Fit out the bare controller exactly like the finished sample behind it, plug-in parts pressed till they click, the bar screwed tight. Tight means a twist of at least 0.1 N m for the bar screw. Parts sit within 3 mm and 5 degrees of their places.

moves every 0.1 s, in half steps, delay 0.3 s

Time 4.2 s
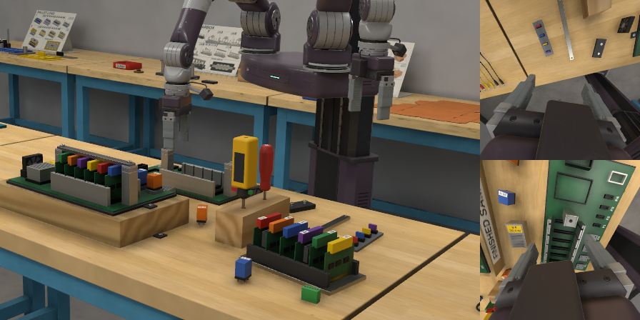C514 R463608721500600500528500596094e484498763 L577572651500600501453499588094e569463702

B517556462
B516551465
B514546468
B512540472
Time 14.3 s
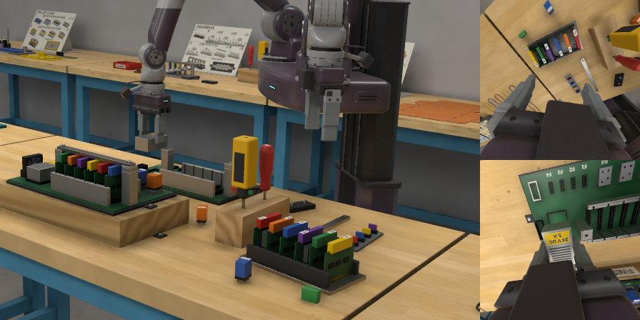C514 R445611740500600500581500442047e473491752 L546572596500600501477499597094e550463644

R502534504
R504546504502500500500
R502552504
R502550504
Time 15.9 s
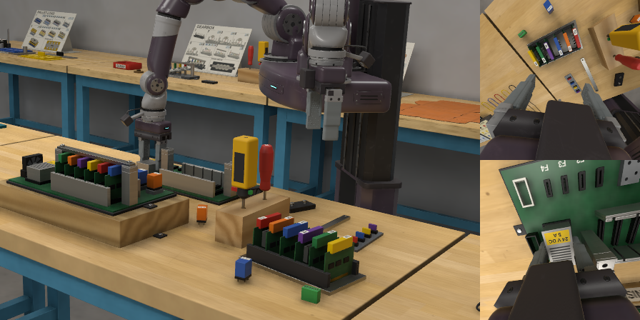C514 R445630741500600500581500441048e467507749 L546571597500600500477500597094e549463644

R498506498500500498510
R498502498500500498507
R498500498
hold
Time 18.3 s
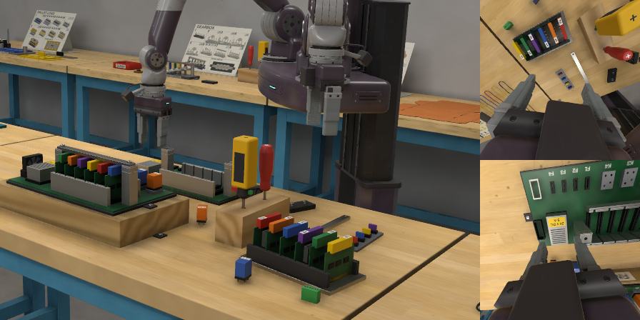C514 R446610738500600501588500452054e473492751 L547572611500600500477500597094e551459653

R522490454500422500500
R524494456500422500500
R524496456498422500500
R524498456498424500500
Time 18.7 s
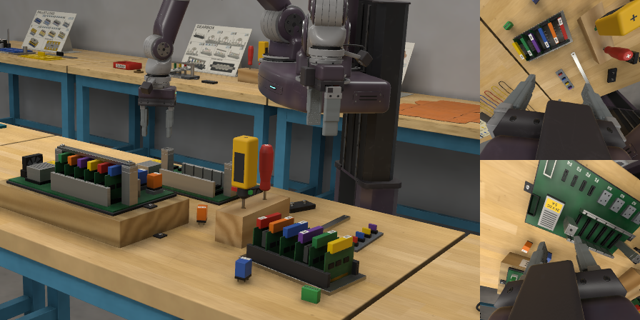C514 R450604729500600501600500505054e479487746 L547572611500600500477500597094e551459653

R522498456500424500500
R522500456500422498500
R524502456498422498500
R524502454498422500500
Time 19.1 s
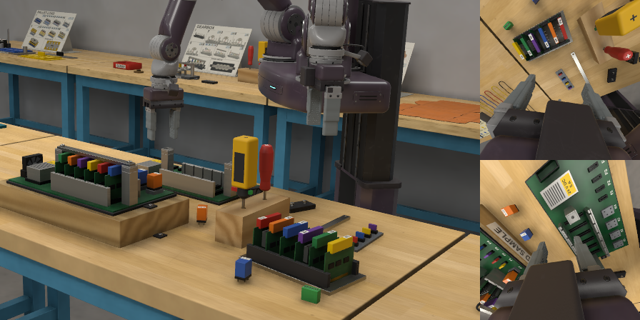C514 R454604720499600501585501553054e483486740 L547572611500600500477500597094e551459653

R522502454498422500500
R524504456500422500500
R524504456500424500500
R522504456498424500500
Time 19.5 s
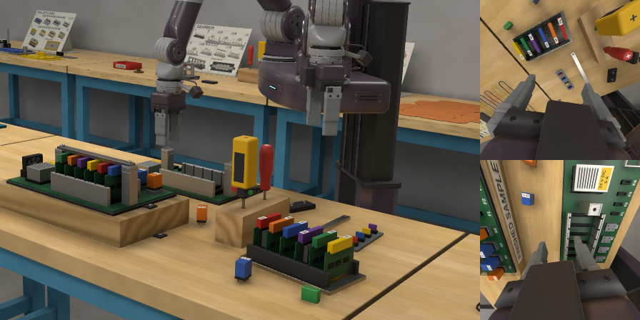C514 R459604709499600500540500592054e487488734 L547572611500600500477500597094e551459653

R522506454498422500500
R524506456500422500500
R524506456500422500500
R524506456498422500500
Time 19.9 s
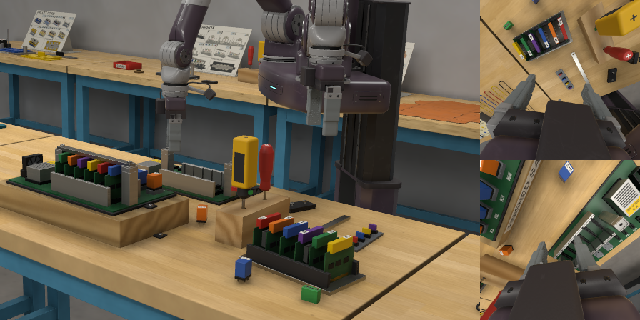C514 R464605698499600500476500597054e490490728 L547572611500600500477500597094e551459653

R524506456498422500500
R524508456498422500500
R522508456500424500500
R522506456500424500500
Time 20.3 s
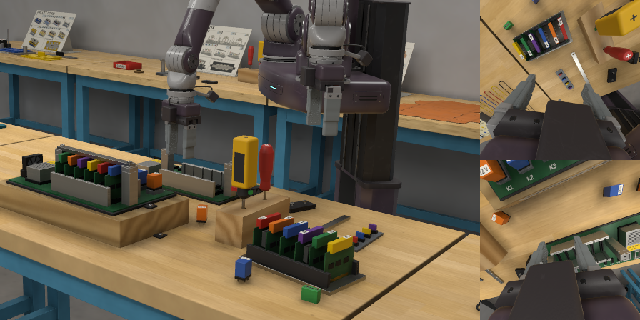C514 R469607687500600500425500567054e493494722 L547572611500600500477500597094e551459653

R524508454498422500500
R524508454498422500500
R522508456498422502500
R522508456498422502500
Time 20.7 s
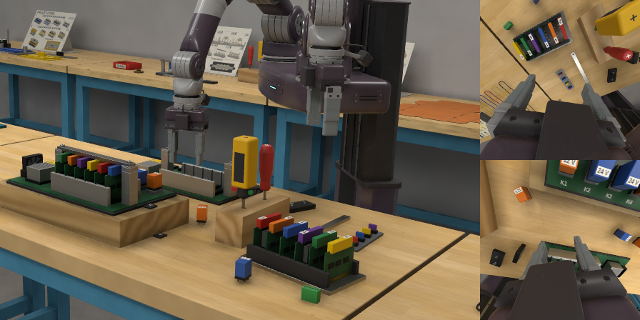C514 R474609677500600500401500514054e497499717 L547572611500600500477500597094e551459653

R522508456500424500500
R524508456500422500500
R524510456498422500500
R522510456498422500500
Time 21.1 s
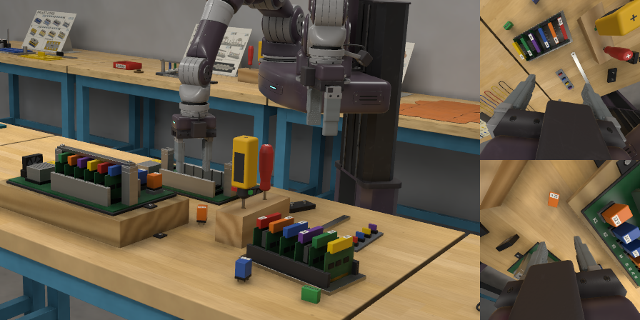C514 R478611667500600500410500457054e500504712 L547572611500600500477500597094e551459653

R522508456498424502500
R520508460498430502500
R518506464498438500500
R514506474498454500500
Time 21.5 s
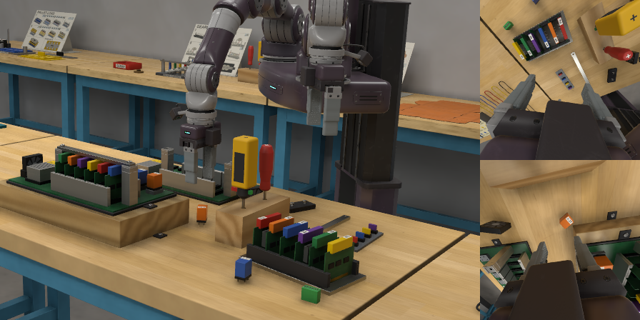C514 R483613658501600500443501418054e504512707 L547572611500600500477500597094e551459653

R510502484498472500500
R506500494498486500500
hold
hold
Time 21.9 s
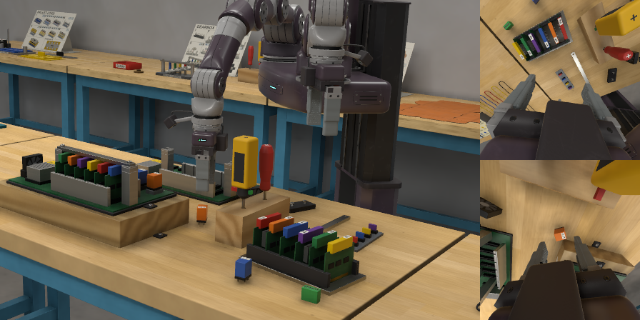C514 R486615650500600500486500401054e507519704 L547572611500600500477500597094e551459653

hold
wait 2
L500498504
L502496506
hold
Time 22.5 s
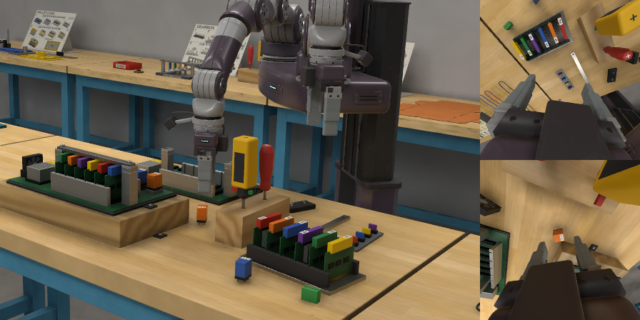C514 R487615649500600500492500400054e507520704 L547572611500600500477500597094e551459653

hold
hold
R496506504500498500500
R492516508500496500500
R492532510
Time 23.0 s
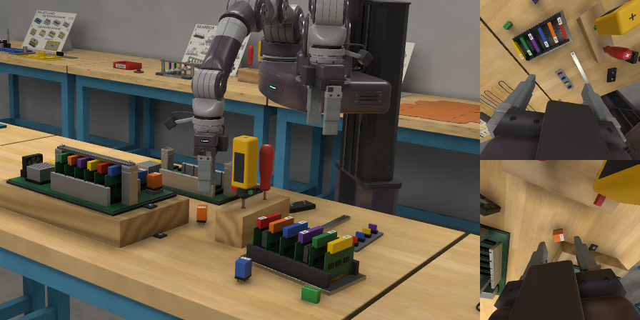C514 R487615649500600499492500400054e507520704 L548572611500600500477500597094e551459653

R494546508500498500500
R496554504
R500554504
R500542504
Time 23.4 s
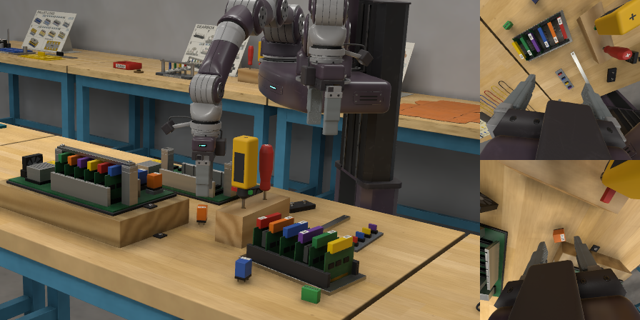C514 R485619650500600500493500400054e506523704 L548572611500600500477500597094e551459653

R500526502
R500510502
R502502502
hold
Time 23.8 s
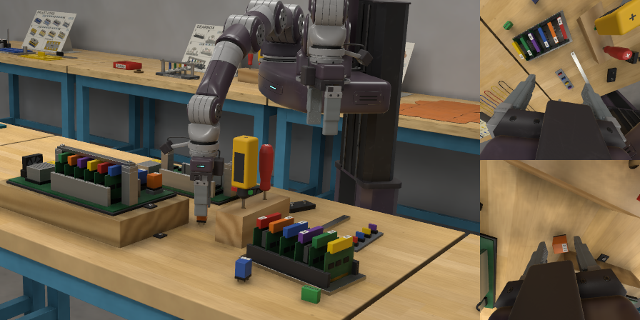C514 R485630650501600500494500400054e505534703 L548572611500600500477500597094e551459653

hold
R502498504500500502460
R500498504500500502460
R500498502500500500460
R502498502500500500473
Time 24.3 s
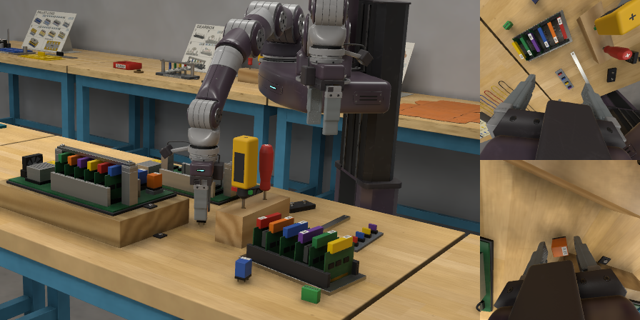C514 R485632650500600500494500400054e505535703 L548572611500600500477500597094e551459653

hold
hold
hold
hold
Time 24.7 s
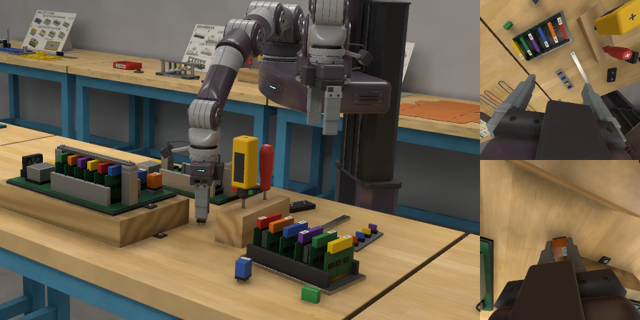C514 R485632650500600500494500400027e506535703 L548572611500600500477500597094e551459653

hold
R500482502
R500464504498502500500
R500442514500514500500
R502428528500528498500
R500426542500544498500
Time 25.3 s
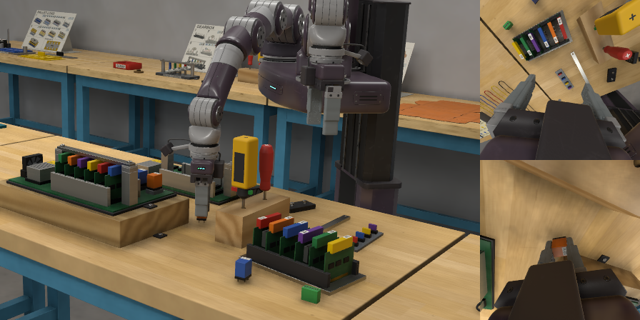C514 R485630650500600500494500400027e506534703 L548572611500600500477500597094e551459653

R500436554502556498500
R500446560502564498500
R500456562502566500500e496428522 Le500502500
R500464562504568500500
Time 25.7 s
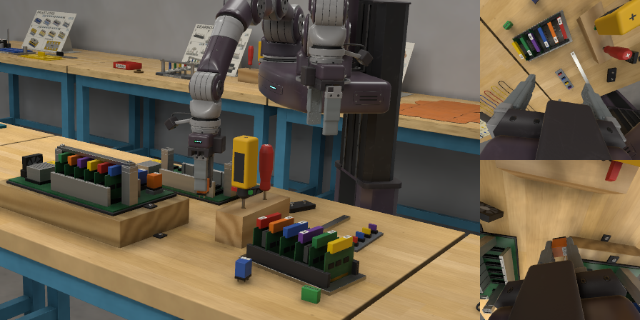C514 R485616656500600498469498405027e505516706 L548572611500600500477500597094e551459653

R500470564502570498500
R498474564502572498500
R498478564502572498500
R500482566502572498500
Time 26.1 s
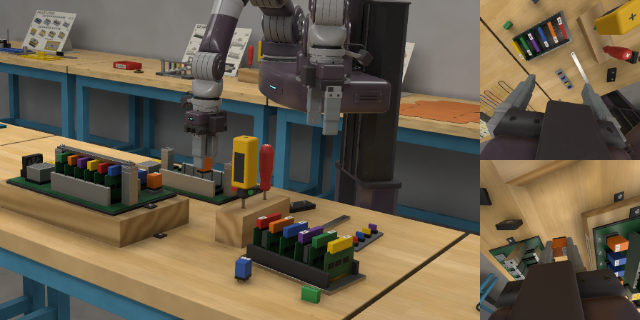C514 R485607669499600499427499431027e505500711 L548572611500600500477500597094e551459654

R500484566502572500500
R500488566502572500500
R500490564500572498500
R498492564500572498500
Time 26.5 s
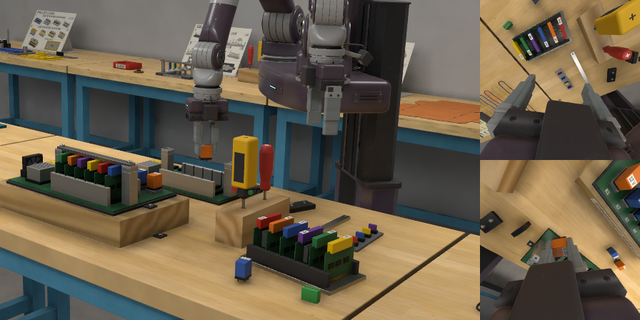C514 R484603681500600499404500472027e504490718 L548572611500600500477500597094e551459654

R498494564502570500500 L500498502
R500498564502570500500
R500498564500572500500
R500502566500572500500
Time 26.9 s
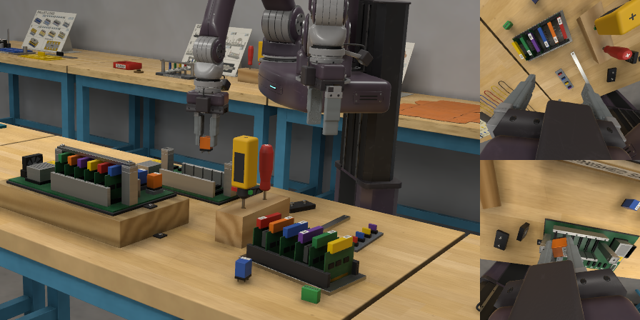C514 R484601696500600499405500532027e502484725 L548572611500600500477500597094e551459653

R498504564500570500500
R498506564500570498500
R500510564500570498500
R500514564502570500500
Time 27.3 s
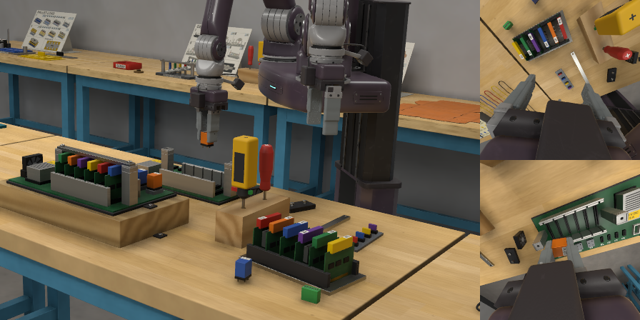C514 R484602710500600499435500576027e501480731 L548572611500600500477500597094e551459653

R500516564502570500500
R500520562500570500500
R500528562500570500500
R498536562500568500500e480532528 Le500500498
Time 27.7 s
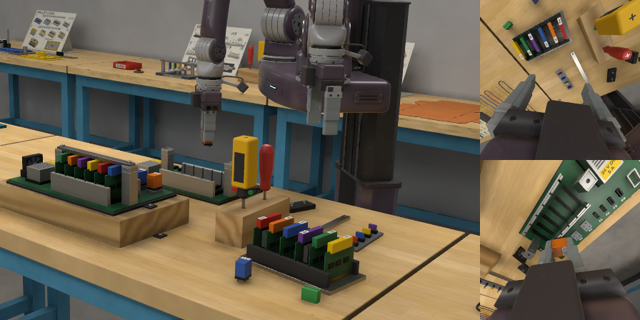C514 R484604723500600500483500599027e497480736 L548572611500600500477500597094e551459653

R498544560500564500500e492542542 Le500500496
R502554552500554500500e498554538 Le500500496
R504560540500542500500
R502552524500524500500
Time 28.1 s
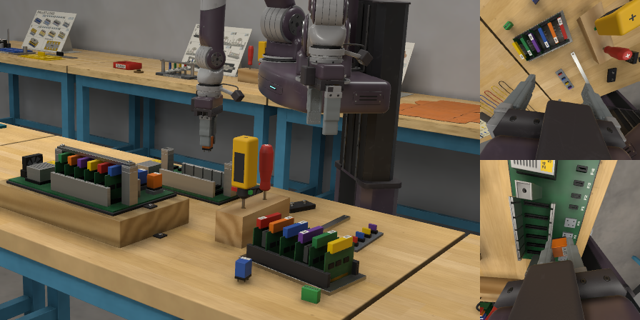C514 R484610734500600500529500596027e492484741 L547572611500600500477500597094e551459653

R500538512500510502500
R500520504
hold
R502498502
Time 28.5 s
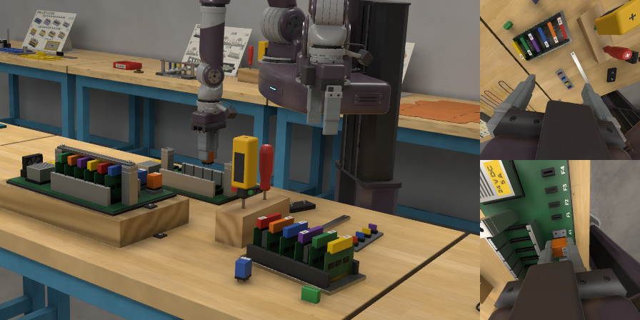C514 R484622742501600500558500581027e492496748 L548572611500600500477500597094e551459653

hold
hold
R500508502500500498500
R500516500
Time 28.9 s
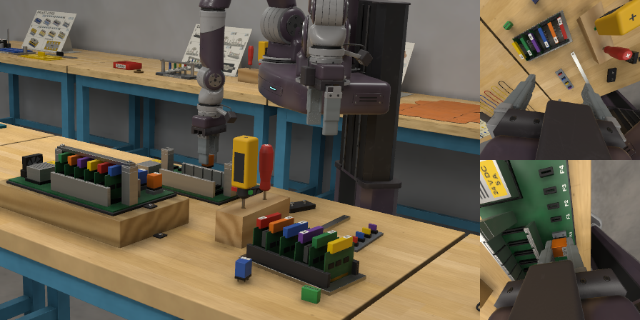C514 R484625743500600500559500581027e492499748 L547572611500600500477500597094e551459653

R500514500
R502510500
R500508502
R502510502
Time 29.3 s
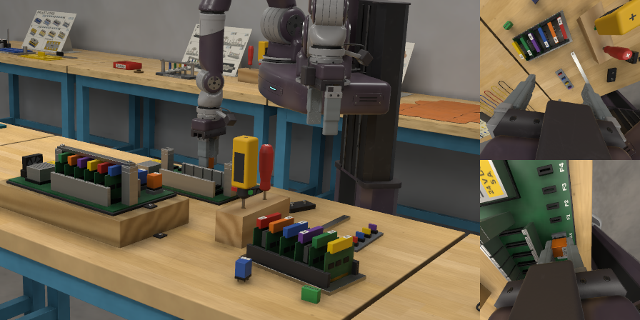C514 R484627742501600500559500581027e491501748 L548572611500600500477500597094e551459653

R502512502
R502516502
R502518502
R502518502
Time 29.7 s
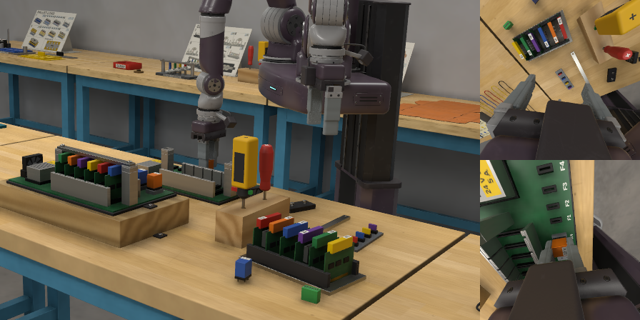C514 R484628742500600500559500581027e492502748 L548572611500600500477500597094e551459653

R502512502
R502514502
hold
hold
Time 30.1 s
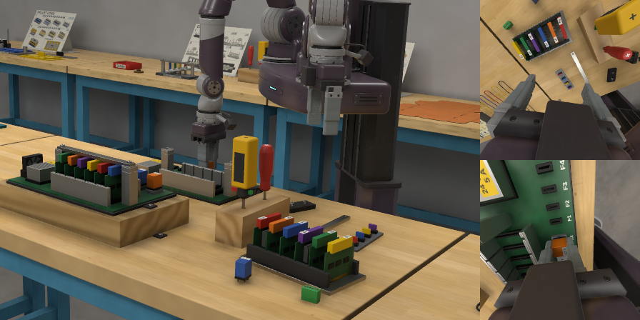C514 R484630742500600500559500581027e491503748 L548572611500600500477500597094e551459653

R502506502
R500498504
R500496504
hold
hold
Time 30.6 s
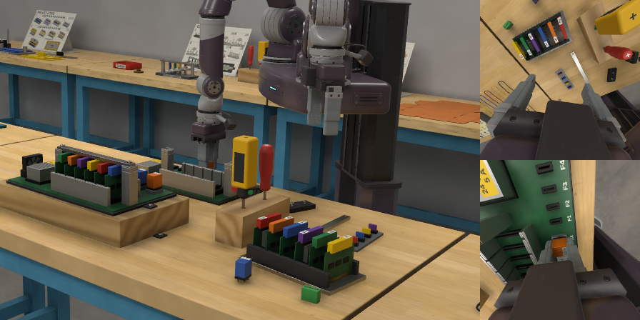C514 R484630742500600500559500581027e491504748 L548572611500600500477500597094e551459653

R502496504500500500513
hold
hold
R500500502
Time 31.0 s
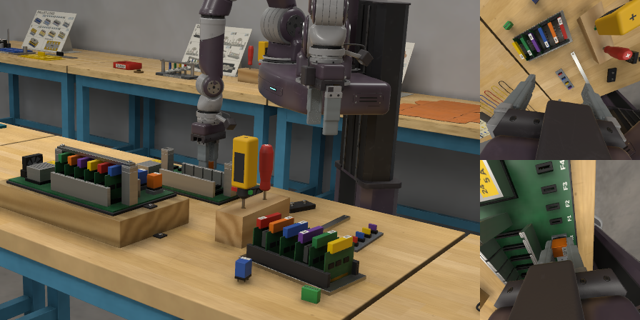C514 R484630742501600500559500581027e492504749 L548572611500600500477500597094e551459653

hold
hold
hold
hold
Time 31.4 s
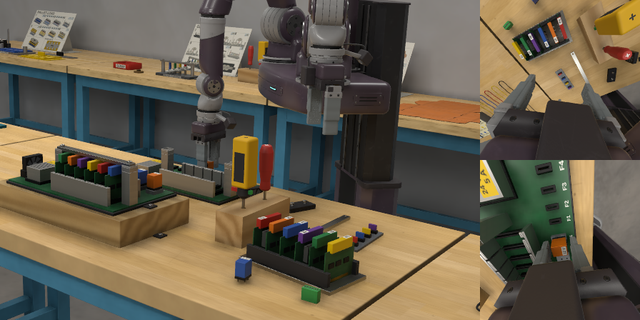C514 R484629743501600500559500581040e492503748 L548572611500600500477500597094e551459653

R500484502 L500492494498504500460
R500464504 L498490482498508500460
R496438512 L496510460500516500460
R494416526 L494536438500524500480
R488410552 L494556424500528500500
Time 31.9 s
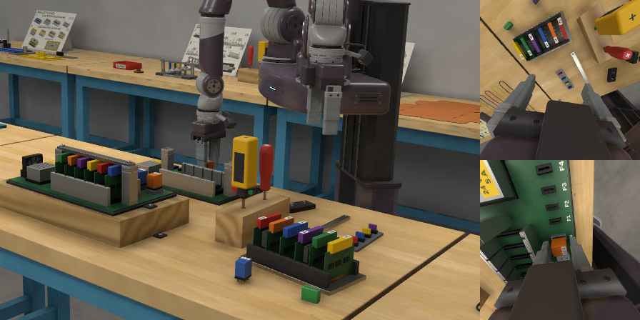C514 R484628743501600500559500581040e492502748 L547571610500600500478500598082e551459653

R484412578 L494568418500532500500
R484420596e526428584 L492572420498532500500
R486428606e536440584 L492570420496532500500
R489432612e540448578 L492570418496532500500
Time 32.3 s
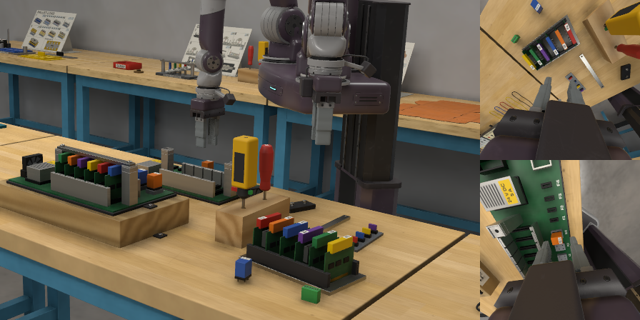C514 R482611748500600499559500581040e493486755 L546578598500600501494499600034e549466641

R493436614 L492570418496532500500
R499440616 L492570414496532500500
R505444616 L492566414498534500500
R511448620 L492554418498532500500
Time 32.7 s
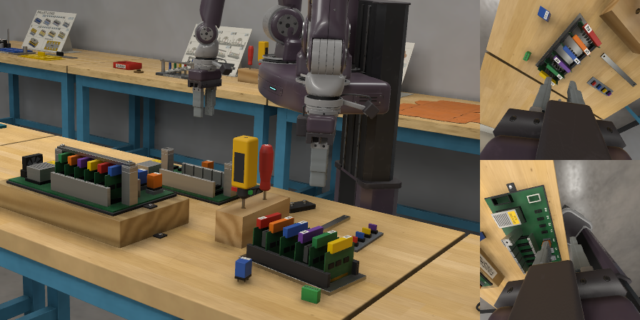C514 R479595770500600498559501581040e501472773 L545594580500600501518499598034e548482623

R515454622 L494544428496528502500
R521458624 L494528446496522502500
R527462624 L496512464496514500500
R535470626 L498504482
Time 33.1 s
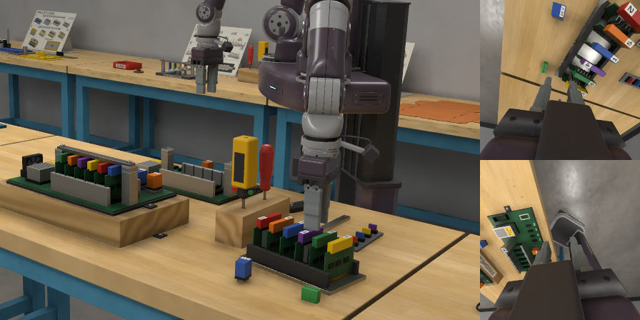C514 R480582794500600498559502581040e511464785 L543608561500600502542498591034e546503611

R541478622
R543486612
R542494598
R532500572
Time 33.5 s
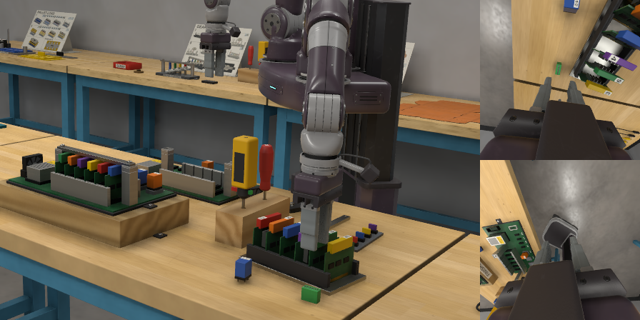C514 R485574819500600498559502581040e516462793 L542612552500600501552499586034e546513608

R522504548
R512504524
R504500510502500500500
hold
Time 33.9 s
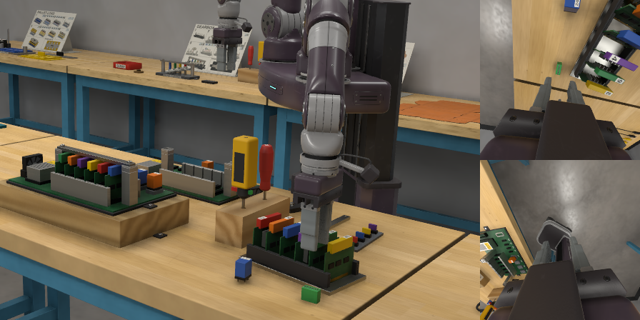C514 R493572839500600498559501581040e518463802 L542612553500600500552500586034e546513608

R500500502
hold
hold
R500502502
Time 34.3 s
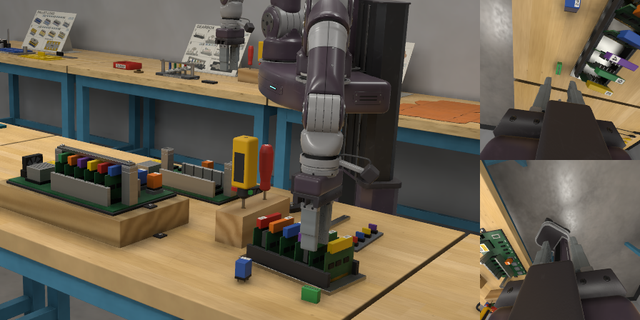C514 R495573842500600499559501581040e518464803 L542613552500600500552500586034e546513608

R498502502
hold
hold
hold
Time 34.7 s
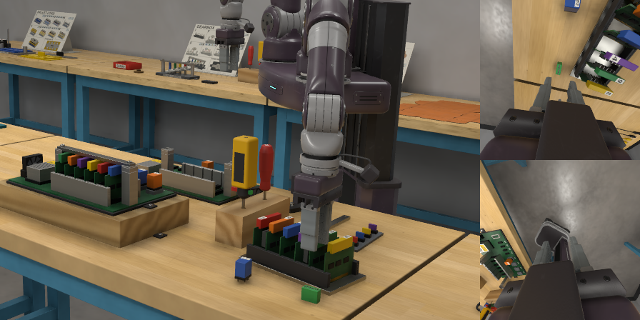C514 R495573842500600500559500581040e518464803 L542613552500600500552500586034e546513608

L500506500
L500516500
L500532500
L500544498
L500554500
